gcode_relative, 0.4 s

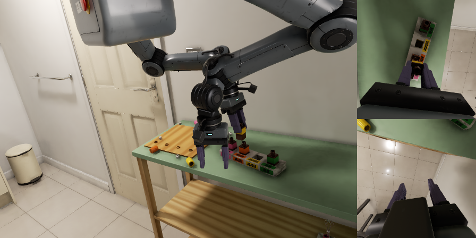R 150 -120 123, 0 0 -100, 71 -71 0, 60. L 361 -4 132, 7 -24 -97, -96 -29 0, 27. Base. Camera -231 -683 538, 42 83 -36, 86 -50 -14

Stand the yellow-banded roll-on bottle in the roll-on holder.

T2 G91 G1 X13.9 Y-56.7 Z-22.3 A0.2 B0.2 C-5.5 S0.0
